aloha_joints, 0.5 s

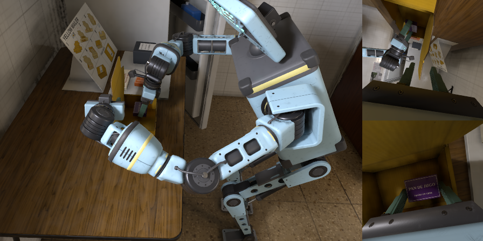R joints 115 16 -80 95 64 -94 74, 567 -22 806, 31 1 -95, 3 -100 0, 78. L joints 107 37 -47 68 125 -78 119, 646 166 975, 4 -94 -35, 100 4 0, 40. Torso joints 278. Base. Camera 447 940 1577, -4 -76 -65, -100 -2 8
[1.861, 0.647, -0.822, 1.190, 2.183, -1.366, 2.081, 0.36, 2.013, 0.277, -1.389, 1.660, 1.115, -1.638, 1.290, 0.71, 0.278, 0.000, 0.000, 0.000]

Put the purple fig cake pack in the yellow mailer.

[1.861, 0.648, -0.822, 1.191, 2.182, -1.366, 2.079, 0.36, 1.960, 0.280, -1.428, 1.652, 1.060, -1.585, 1.298, 0.70, 0.278, 0.000, 0.000, 0.000]
